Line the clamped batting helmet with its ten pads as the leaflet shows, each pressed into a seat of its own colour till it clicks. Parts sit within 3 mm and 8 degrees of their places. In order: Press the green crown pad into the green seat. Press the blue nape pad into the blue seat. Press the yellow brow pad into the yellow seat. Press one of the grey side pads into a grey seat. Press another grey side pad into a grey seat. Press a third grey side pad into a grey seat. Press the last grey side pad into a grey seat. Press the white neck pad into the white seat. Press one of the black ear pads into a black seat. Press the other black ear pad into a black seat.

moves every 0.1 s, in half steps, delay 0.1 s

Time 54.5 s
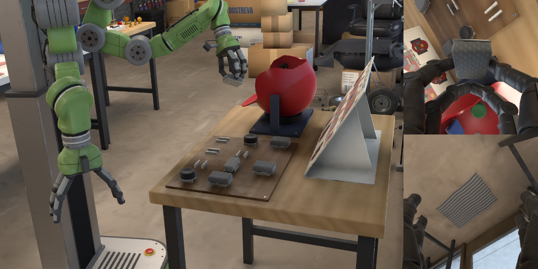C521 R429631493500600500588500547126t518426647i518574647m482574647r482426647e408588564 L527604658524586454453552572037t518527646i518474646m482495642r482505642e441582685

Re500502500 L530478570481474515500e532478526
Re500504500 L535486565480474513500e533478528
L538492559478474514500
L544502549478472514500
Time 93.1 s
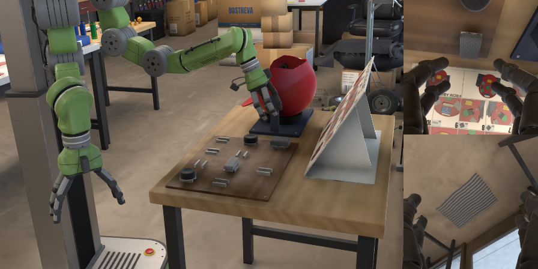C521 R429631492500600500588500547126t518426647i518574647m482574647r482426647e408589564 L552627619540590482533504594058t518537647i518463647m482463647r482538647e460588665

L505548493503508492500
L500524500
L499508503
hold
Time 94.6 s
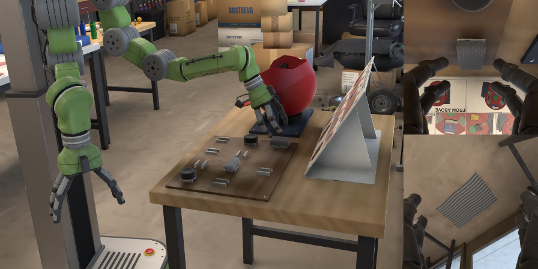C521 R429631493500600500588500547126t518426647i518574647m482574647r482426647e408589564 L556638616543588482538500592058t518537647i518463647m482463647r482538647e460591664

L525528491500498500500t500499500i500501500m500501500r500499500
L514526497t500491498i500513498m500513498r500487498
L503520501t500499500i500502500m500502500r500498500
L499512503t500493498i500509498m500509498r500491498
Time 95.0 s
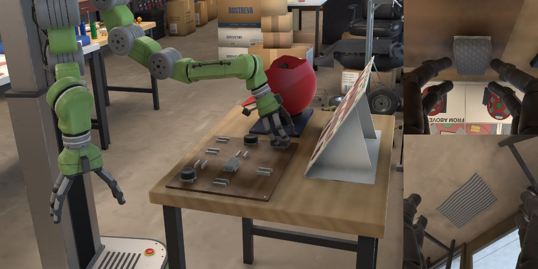C521 R429631492500600500588500547126t518426647i518574647m482574647r482426647e408589564 L561645614543589483538500593044t518531646i518470646m482470646r482530646e465590661

L498502501t500503501i500496501m500496501r500504501
hold
Lt500502501i500498501m500501501r500499501
Lm500509500r500491500
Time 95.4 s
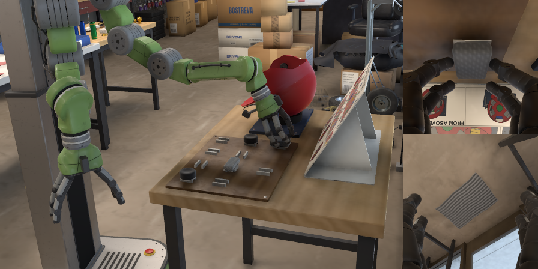C521 R429631492500600500588500547126t518426647i518574647m482574647r482426647e408589564 L561646614543588483537500593047t518532647i518469647m482469647r482531647e465590661

L499498503m500512500r500488500
Lm500512500r500488500
Lt500492499i500510498m500508498r500493498
Lt500479494i500529491m500522490r500478490
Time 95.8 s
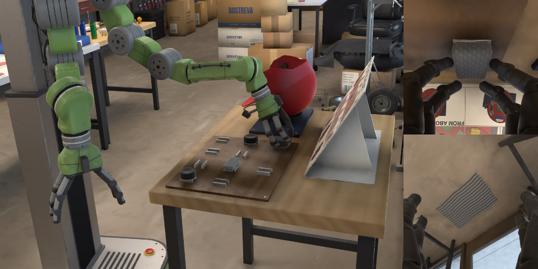C521 R429631492500600500588500547126t518426647i518574647m482574647r482426647e408589564 L561646614543588483537500593046t518532647i518469647m482481647r482519647e465590661

Lt500496500i500504500m500503500r500497500
Lt500490497i500514496m500511497r500489497
Lt500478492i500531488m500519491r500481491
Lt500468486i500544477m500533478r500467478
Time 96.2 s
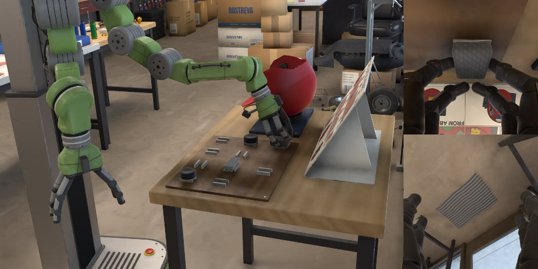C521 R429631492500600500588500547126t518426647i518574647m482574647r482426647e408589564 L561646614543588483537500593039t518528646i518473646m482493643r482508643e465590661

Lm500529480r500472481
Lt501468486i500545477m500530479r500470480
hold
hold
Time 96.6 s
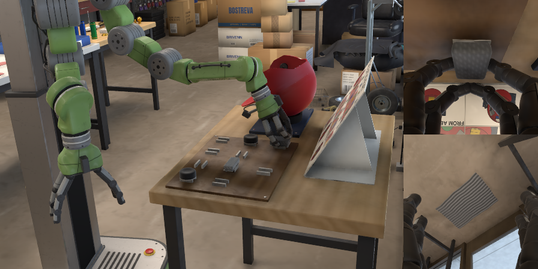C521 R429631492500600500588500547126t518426647i518574647m482574647r482426647e408589564 L561646614543588483537500593037t518527646i518474646m482496642r482505642e465590661

L499478503
L499454503502502499500
L503430510506506499500
L505414518512508501500
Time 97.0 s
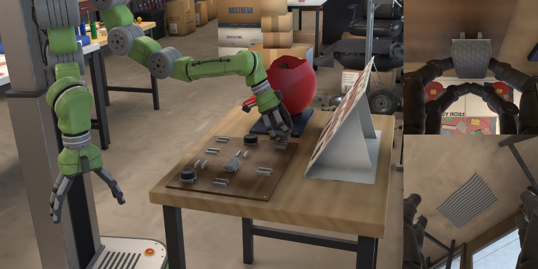C521 R429631492500600500588500547126t518426647i518574647m482574647r482426647e408589564 L561639614544588483539498592037t519527646i518474646m482495642r482505642e465589661

L510404524515510503500
L513402529518512504500
L515402537520514503500
L516406543520514503500e536456495
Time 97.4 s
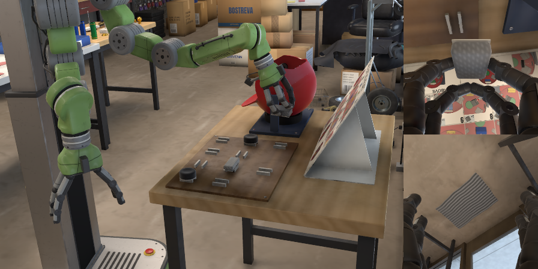C521 R429631492500600500588500547126t518426647i518574647m482574647r482426647e408589564 L563619620541590490546488588037t519527646i518474646m482495642r482505642e469581660

L516406548519514506500
L515410553519514506500
L514414561521516505500
L515420567521516505500
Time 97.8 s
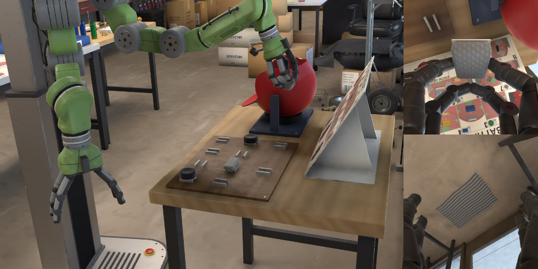C521 R429631492500600500588500547126t518426647i518574647m482574647r482426647e408589564 L567599630538592499556478580037t519527646i518474646m482495642r482505642e476571660

L514428574520516503500t499468486i501545476r500471480
L513440584521516505500i501545476
L510458592521518505500i501545476
L508476597521518505500i501545476
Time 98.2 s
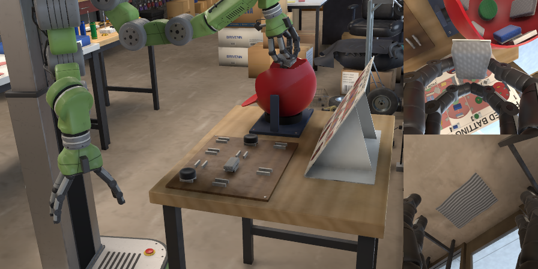C521 R429631492500600500588500547126t518426647i518574647m482574647r482426647e408589564 L570585647536593508567468568037t518527646i518474646m482495642r482505642e482562663

L504506597518518504500i501545476
L500528595518518504500i501545476
L498550587518516504500i501545476
L497566576517514502500i501545476
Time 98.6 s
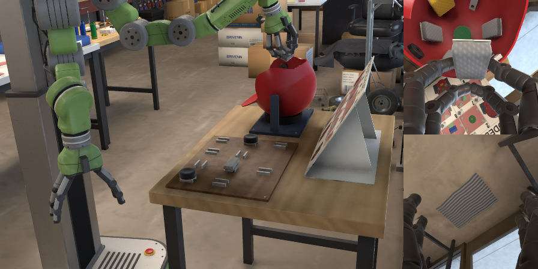C521 R429631493500600500588500547126t518426647i518574647m482574647r482426647e408589564 L571588668534592516576462553037t518527646i518474646m482495642r482505642e483564671

L496580565517514502500i501545476
L497586554518514504500i501545476
L500590543518514504500i501545476
L501594536517514502500i501545476
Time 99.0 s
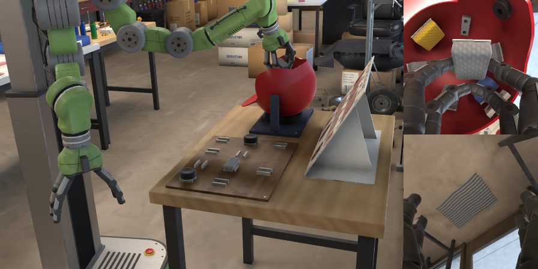C521 R429631493500600500588500547126t518426647i518574647m482574647r482426647e408589564 L571606682534591524583459539037t518527646i518474646m482495642r482505642e479575676

L504594525517514502500i501545476
L507588517518512504500i501545476
L506568508515510503500i501545476
L507546501510506502500i501545476
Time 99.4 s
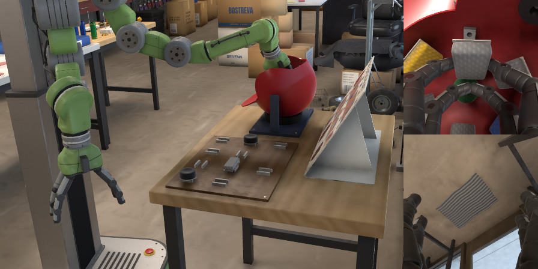C521 R429631493500600500588500547126t518426647i518574647m482574647r482426647e408589564 L573626687533589533587458525037t518527646i518474646m482495642r482505642e477584677

L504522498504504500500i501545476
Li501545476
L496498502i501545476
Li501545476
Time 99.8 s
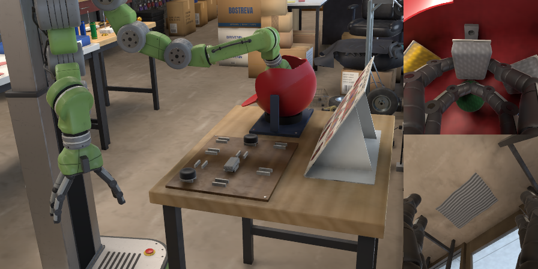C521 R429631492500600500588500547126t518426647i518574647m482574647r482426647e408589564 L574630687534588535588458521037t518527646i518474646m482495642r482505642e477585676

L499500503i501545476
L501510511500498500500i501545476
L502518521i501545476
L503518523i501545476
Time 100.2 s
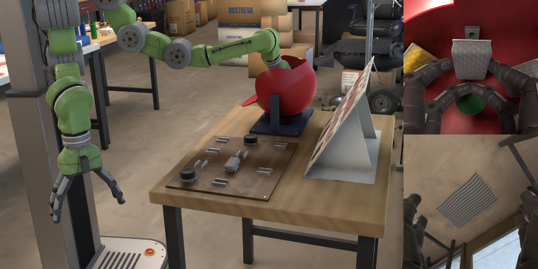C521 R429631492500600500588500547126t518426647i518574647m482574647r482426647e408589564 L574632688533588535588458522037t518527646i518474646m482495642r482505642e477585677

L500514518i501545476
L500506509t500468487i502545476
Li502545476
Li502545476
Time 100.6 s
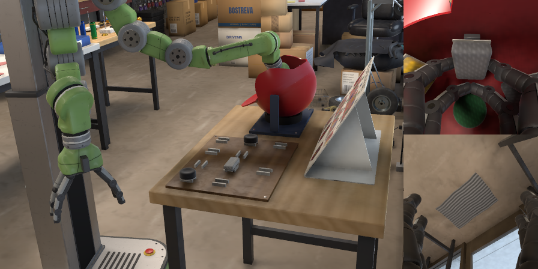C521 R429631493500600500588500547126t518426647i518574647m482574647r482426647e408589564 L575634691533588535588458522037t518526646i518473646m482495642r482505642e477586678

Li502545476
Li501545476
L497500504i501545476
L498502505i501545476
L498502505i501545476
L499504507i501545476
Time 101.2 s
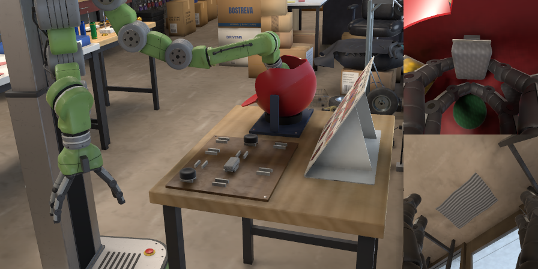C521 R429631493500600500588500547126t518426647i518574647m482574647r482426647e408589564 L575635692533588535588458522037t518526646i518474646m482495642r482505642e477586678

L498506510i501545476
L499508512i501545476
L499508512i501545476
L500512513501500502500i501545476
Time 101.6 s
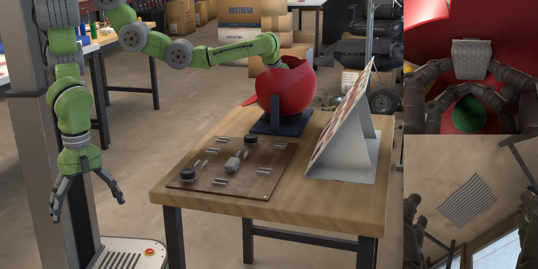C521 R429631492500600500588500547126t518426647i518574647m482574647r482426647e408589564 L575635693534588535588458522037t518526646i518473646m482495642r482505642e477586679

L499516516i501545476
L500518518t501469487i501545477
L500518518i501545477
L500518518
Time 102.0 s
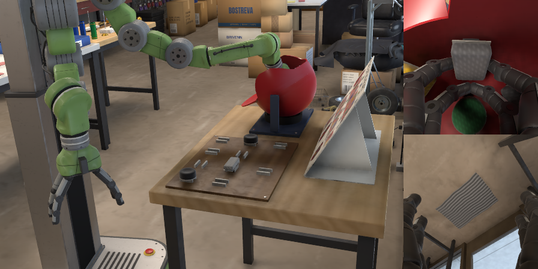C521 R428631492500600500589500546126t518426647i518574647m482574647r482426647e408589564 L575636693533587536588458522037t518526646i518473646m482495642r482505642e478586679

L500518518
L499516516
L498508508
L496500500
L496496497
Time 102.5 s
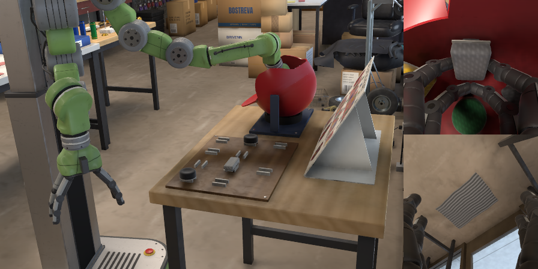C521 R429631492500600500588500547126t518426647i518574647m482574647r482426647e408589564 L575636693533588536588458522037t518526646i518473646m482495642r482505642e478585679

L496496497499500498500
L495496498
hold
Lt500468486
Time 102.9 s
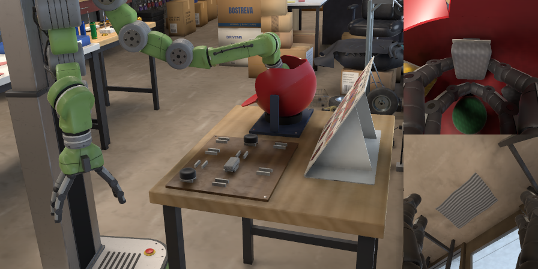C521 R429631493500600500588500547126t518426647i518574647m482574647r482426647e408589564 L575636693533588535588458522037t518526646i518473646m482495642r482505642e477586679

hold
Lt500475491i500535485m500523486r500477486
Lt500491498i500513497m500509496r500492496
L497498499t500501500i500499500m500499500r500501500
L498498501t500501500i500499500
L496500502t500502500i500498500m500499500r500501500
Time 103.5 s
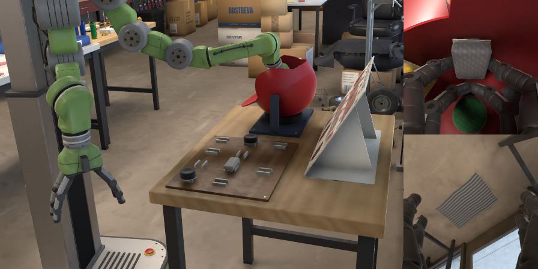C521 R429631493500600500588500547126t518426647i518574647m482574647r482426647e408589564 L575635693533588535588458522040t518528646i518472647m482494643r482507643e477586679

Lt500502500m500499500r500501500
L496496497t500505500i500494500m500492501r500508501
L493484490t500507500i500491500m500482503r500518503
L484470483t500505500i500490499m500479503r500521503
L466452482496496497500t500501500i500489499m500483502r500517502e478510496
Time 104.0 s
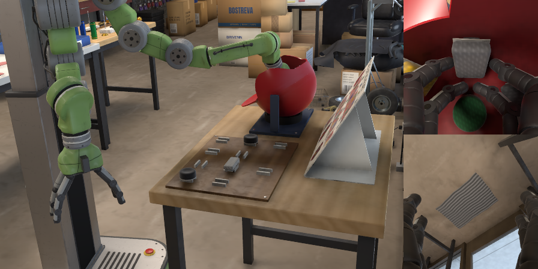C521 R429631493500600500588500547126t518426647i518574647m482574647r482426647e408589564 L575634692533588535588458522047t518533646i518470647m482486644r482514644e477586678

L448440482492494497500i500494499m500489501r500511501e468516499
L429436485487492498500t500505500i500494500m500488501r500511501
L415438488483490498500t500511500i500491500m500485500r500514500
L408446485481490499500t500516500i500486500m500482500r500517500
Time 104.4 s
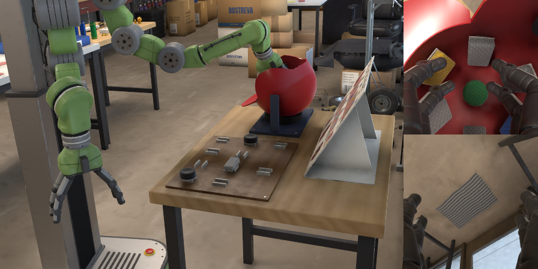C521 R429631492500600500588500547126t518426647i518574647m482574647r482426647e408589564 L564622688534589532586457527060t518536646i518460646m482468646r482532646e469589678

L406450477481488499500t500511500i500490500m500486500r500514500
L409458464480486497500i500495500
L412464454480484497500i500501500
L417474442478484498500
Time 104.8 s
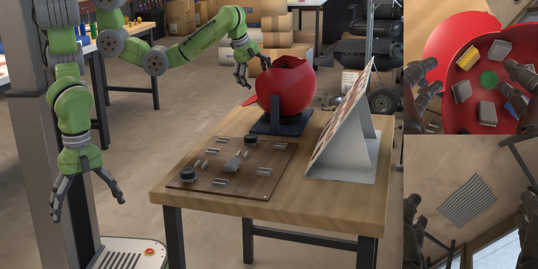C521 R429631493500600500588500547126t518426647i518574647m482574647r482426647e408589564 L544612682535591522582459540086t518550647i518448646m482451647r482549647e455591679

L423482432478484498500
L431492421478484496500
L441500414479482495500
L449508407479482495500
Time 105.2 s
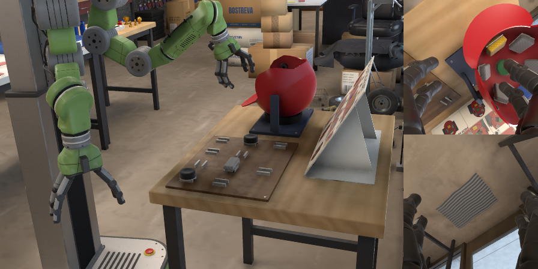C521 R429631492500600500588500547126t518426647i518574647m482574647r482426647e408589564 L527608667537592512575463555085t518551647i518449646m482450647r482550647e441591678

L458514403479484495500
L466520401479486495500
L473524401478486493500
L477528401478486493500e493516486
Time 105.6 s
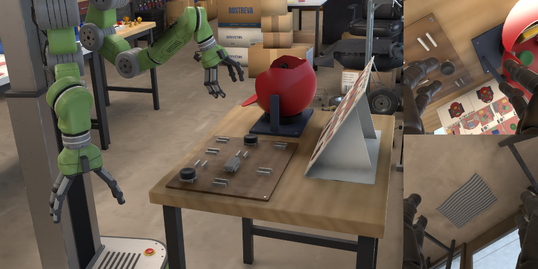C521 R429631492500600500588500547126t518426647i518574647m482574647r482426647e408589564 L518610646540591503565469569085t518551647i518449646m482450647r482550647e435591677

L481528399480486492500
L484532400480486492500
L485532399477488492500
L488536400477488492500
